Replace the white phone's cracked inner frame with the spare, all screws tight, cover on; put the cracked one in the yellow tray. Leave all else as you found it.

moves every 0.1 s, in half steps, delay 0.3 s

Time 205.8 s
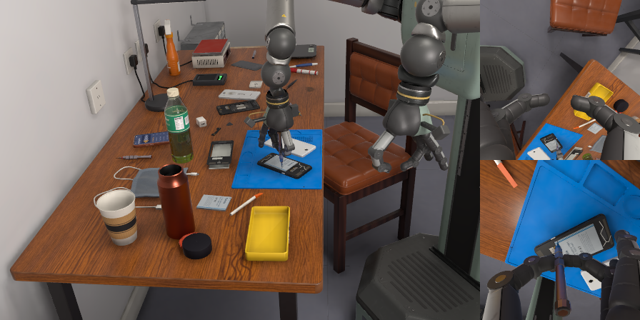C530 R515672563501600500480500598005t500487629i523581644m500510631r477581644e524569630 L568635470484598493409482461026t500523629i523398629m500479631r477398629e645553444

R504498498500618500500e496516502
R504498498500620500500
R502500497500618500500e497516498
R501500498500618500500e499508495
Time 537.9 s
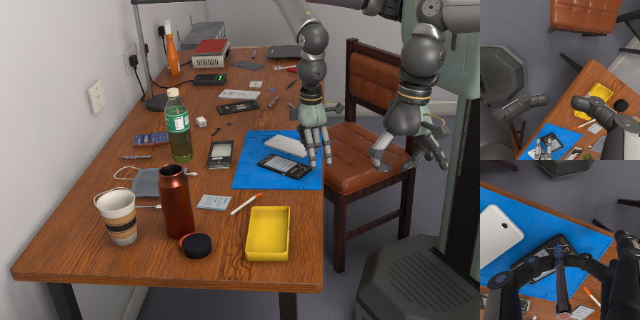C530 R534672565494600500499500400005t500487629i523581644m500510631r477581644e524569629 L568635470484598493409482461026t500523629i523398629m500479631r477398629e645553444

R497498505502610501500
R502498504500568500500
R501498503500524500500
hold
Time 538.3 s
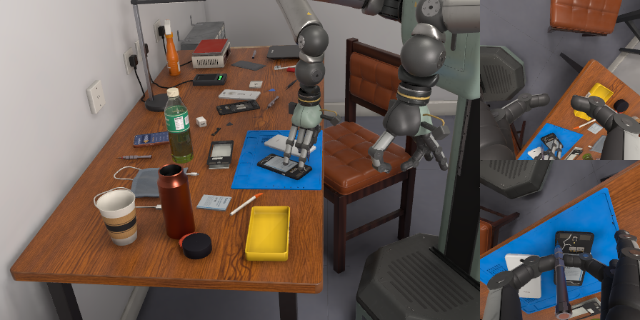C530 R533672565496600504429500430005t500487629i523581644m500510631r477581644e524569627 L568635470484598493409483461026t500523629i523398629m500479631r477398629e645553444

hold
R503510502
R502518504
hold
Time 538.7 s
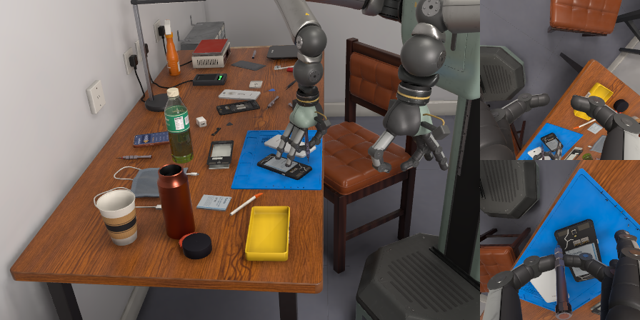C530 R533672565497600505416500446005t500487629i523581644m500510631r477581644e523570627 L568635470484598493409482461026t500523629i523398629m500479631r477398629e645553444

R501504503497492501500
R502504501497456501500e502492501
R503504499500418500500
R503504499500400500500
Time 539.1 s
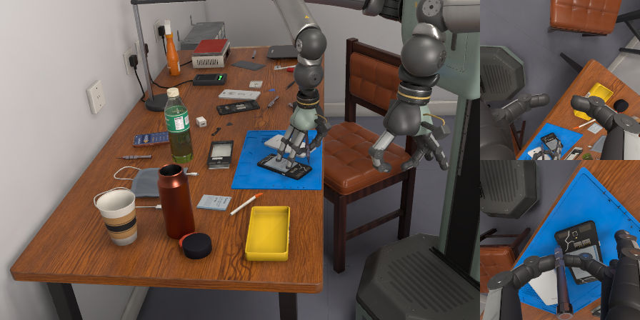C530 R533674565497600505417500445005t500487629i523581644m500510631r477581644e523571627 L568635470484598493409482461026t500523629i523398629m500479631r477398629e645553444

R504504500500396500500e503484502
R504504500500396500500
R506504501500394500500
R505504503498394499500e503492507
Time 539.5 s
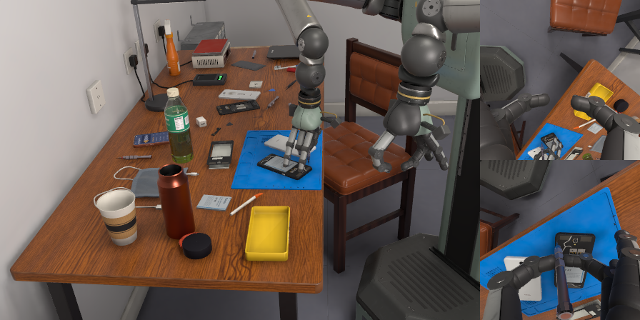C530 R534674565495600502461500408005t500487629i523581644m500510631r477581644e524568627 L568635470484598493409482461026t500523629i523398629m500479631r477398629e645553444

R505504503498394499500
R504504505500394500500
R504504505500394500500e504486505
R504504505500396500500
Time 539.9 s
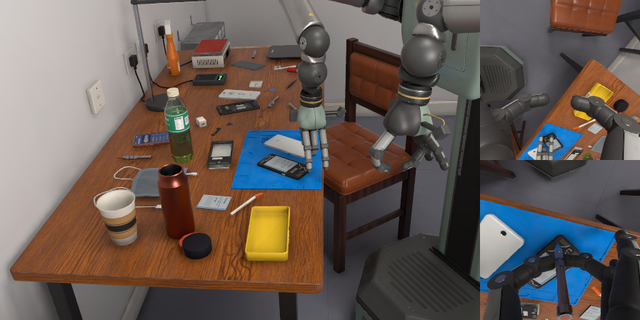C530 R535674565495600498537500407005t500487629i523581644m500510630r477581644e525565629 L568635470484598493409482461026t500523629i523398629m500479631r477398629e645553444

R503504507500394500500
R503504507498394499500e504488505
R503504507498402499500
R501504505500440500500
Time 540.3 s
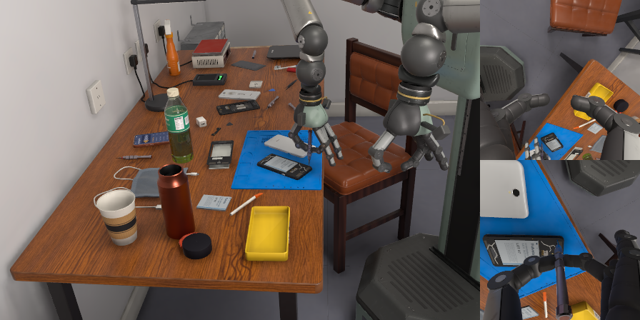C530 R535674565497600495591501460005t500487629i523581644m500510630r477581644e526562630 L568635470484598493409482461026t500523629i523398629m500479631r477398629e645553444

R501504505500476500500
hold
R501504503
hold
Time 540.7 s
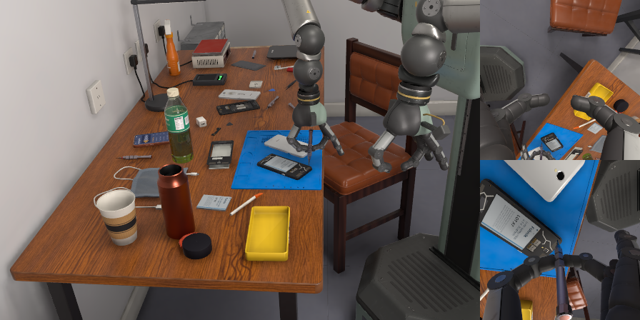C530 R535674565500600494599500515005t500487629i523581644m500510630r477581644e527560631 L568635470484598493409482461026t500523629i523398629m500479631r477398629e645553444

hold
R501496503
R501484503
R502482501
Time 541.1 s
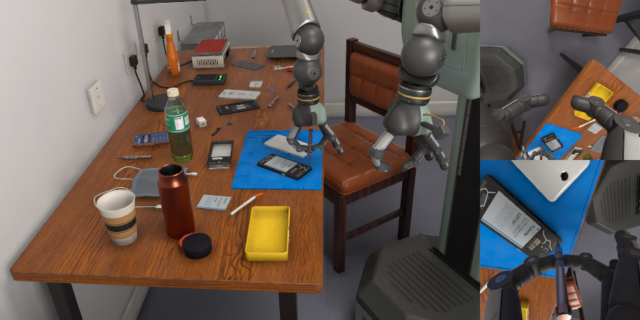C530 R535674565501600494599500516005t500487629i523581644m500510630r477581644e527560631 L568635470484598493409482461026t500523629i523398629m500479631r477398629e645553444

R502488501
hold
hold
hold
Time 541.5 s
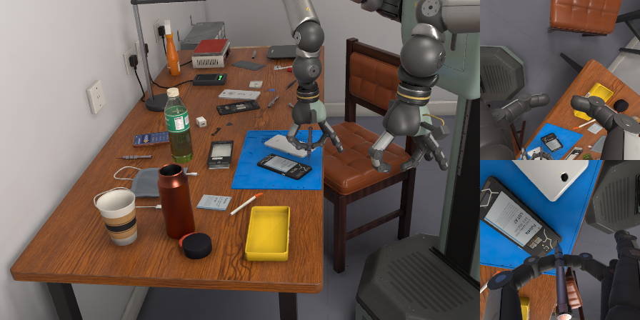C530 R535671566501600494599500516005t500487629i523581644m500510631r477581644e527558632 L568635470484598493409483461026t500523629i523398629m500479631r477398629e645553444

hold
hold
R473496482497542501500
R445494463496584500500e495516485
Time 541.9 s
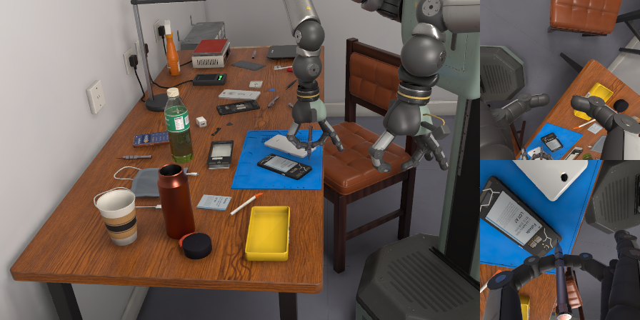C530 R535671565501600494599500516005t500487629i523581644m500510631r477581644e527558632 L568635470484598493409482461026t500523629i523398629m500479631r477398629e645553444

R433494456497598501500e494516471
R434494454499598502500e494520459
R433498456500598500500e494526455
R433506456500598500500e496532449
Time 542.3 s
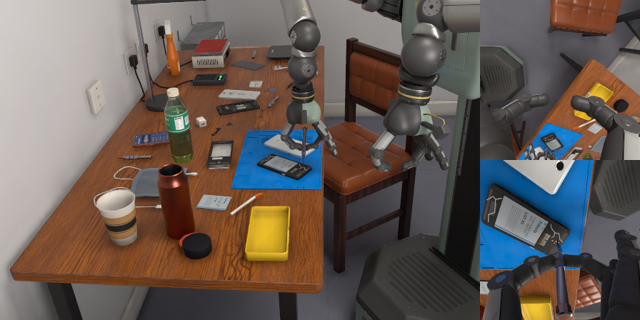C530 R527670560498600493597500476005t500487629i523581644m500510631r477581644e526561628 L568635470484598493409482461026t500523629i523398629m500479631r477398629e645553444

R433510456499598502500e497536442
R435510457501600503500e499538439
R447510468501598503500e501538443
R464510479499592502500e501536459
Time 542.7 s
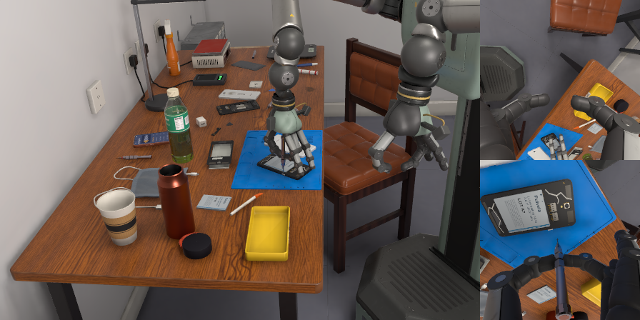C530 R512671550494600496555500417005t500487629i523581644m500510631r477581644e525567618 L568635470484598493409482461026t500523629i523398629m500479631r477398629e645553444

R482506492499558502500e502522473
hold
hold
hold
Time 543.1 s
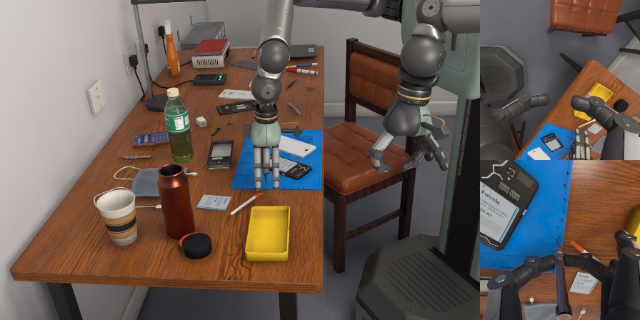C530 R502674544493600501489500401005t500487629i523581644m500510631r477581644e525573609 L568635470484598493409483461026t500523629i523398629m500479631r477398629e645553444

hold
hold
hold
hold
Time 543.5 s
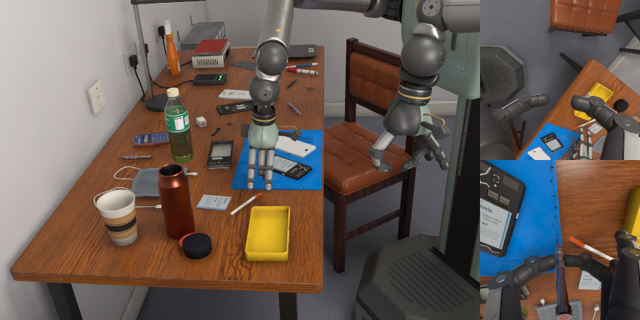C530 R502674544492600501486500401005t500487629i523581644m500510631r477581644e525573609 L568635470484598493409482461026t500523629i523398629m500479631r477398629e645553444

R498502503
R495504504500502500500
R493506503
R495504501
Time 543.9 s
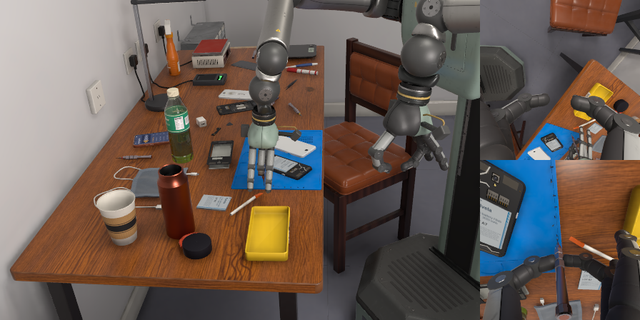C530 R502674544492600501487500401005t500487629i523581644m500510631r477581644e525573609 L568635470484598493409483461026t500523629i523398629m500479631r477398629e645553444

R496502502
R495502504
R495502504
R493500503
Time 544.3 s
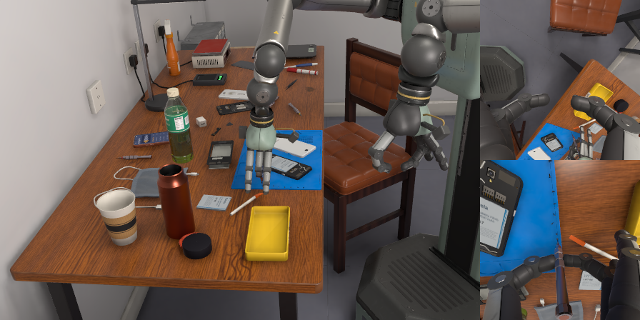C530 R500675544492600501486500401005t500487629i523581644m500510631r477581644e525574608 L568635470484598493409482461026t500523629i523398629m500479631r477398629e645553444

R497500501
R499498497
R499498497t500521483m500467468
R499500497
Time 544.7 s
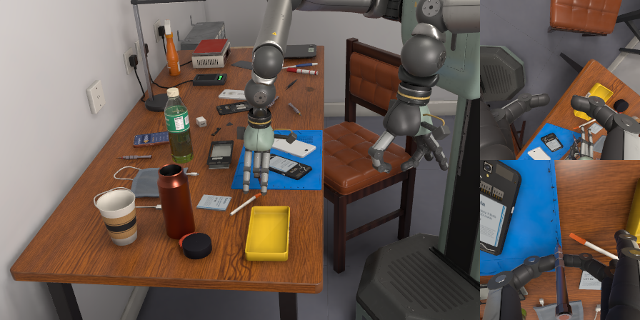C530 R498675544492600501486500401005t500487629i523581644m500510631r477581644e525575608 L568635470484598493409483461026t500523629i523398629m500479631r477398629e645553444

R499498497
R499496497
R499492497
R499488502
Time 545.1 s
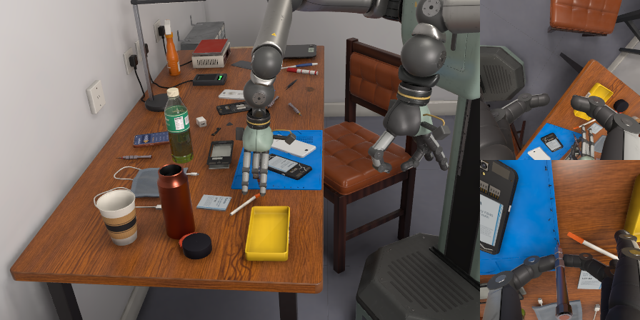C530 R498675543492600502486500401005t500487629i523581644m500510631r477581644e526575607 L568635470484598493409482461026t500523629i523398629m500479631r477398629e645553444

R497486512
R497486521
R499490518
hold
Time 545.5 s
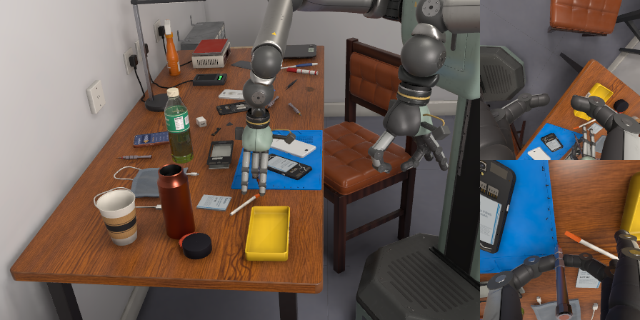C530 R498674542492600502486500401005t500487629i523581644m500510631r477581644e526574607 L568635470484598493409483461026t500523629i523398629m500479631r477398629e645553444

R501498503
hold
R502496504 L501500503500496500500t500498500m500502500
R506484513 L495512501501474498500t500499499m500501499
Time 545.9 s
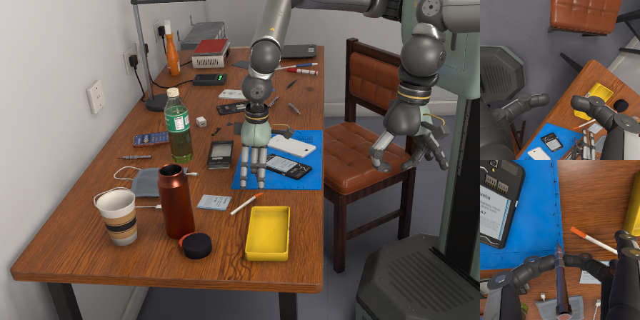C530 R497673545492600501486500401005t500487629i523581644m500510631r477581644e525573609 L568635470484598493409482461026t500523629i523398629m500479631r477398629e645553444

R508472521 L490522501501452498500t500494497i500502502m500510495r500502502
R511468525 L487528502502442497500t500499500i500499500m500502500r500499500
R511466528500498500500 L486528501504438498500m500501500
R513466533498488499500 L487530499504440498500t500493497i500503503m500510495r500502501e454504510
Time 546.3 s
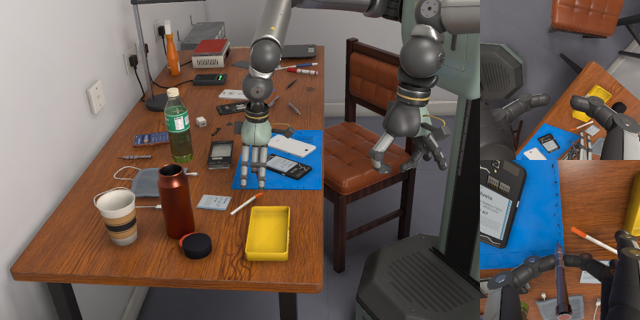C530 R498670546492600501486500401005t500487629i523581644m500510631r477581644e525571612 L567637470486599492415484450024t500522629i523398629m500481631r477398629e641553444

R513466540499476497500 L488530497503440499500t500500501i500501500m500499501r500500499e457504509
R513468549501464498500 L488528500503440499500t500498500m500502500r500499499e460498513
R513468557501456498500 L488528500504438500500t500501502i500497497m500494504r500498498e463494515
R514468559500452496500 L487530499504438500500i500498498m500496502e465504512
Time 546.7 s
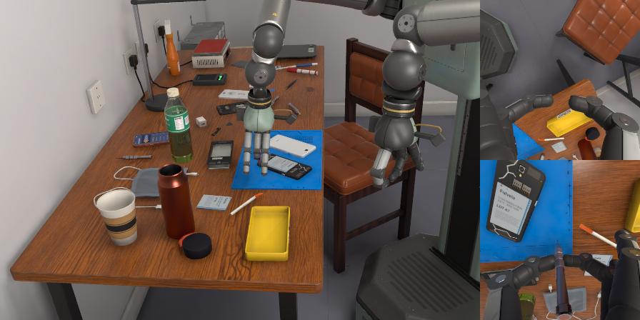C530 R500663553492600500492500400005t500487629i523581644m500510631r477581644e525566621 L564644469493599489446487417012t500518627i523399631m500488627r477400632e632554446

R514468559500450496500 L487530499504438500500r500496496e466516506
R512468558501450498500 L488530497504440500500r500497498
R512466558501452498500e515472553 L488528497504440500500
R513468557502452497500 L489528498503440502500i500497498r500496496
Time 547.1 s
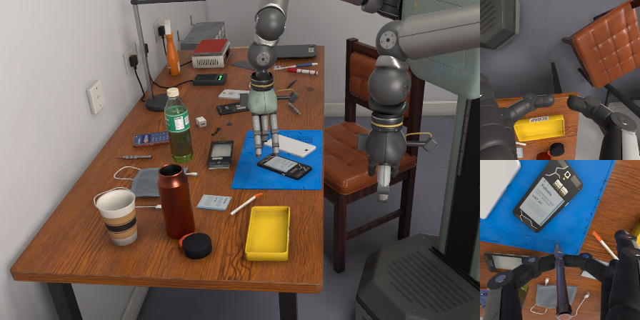C530 R503657564494600498525500403005t500487629i523581644m500510631r477581644e526561635 L561651469499599490489490401017t500518629i523401633m500484631r477402633e625555449

R513468557502450497500 L489530498505438503500
R513468557502452497500 L489530496505438503500i500496496
R513468557501452498500 L489528496502440504500i500497497
R513470557503452499500 L489528498502440504500e487522499
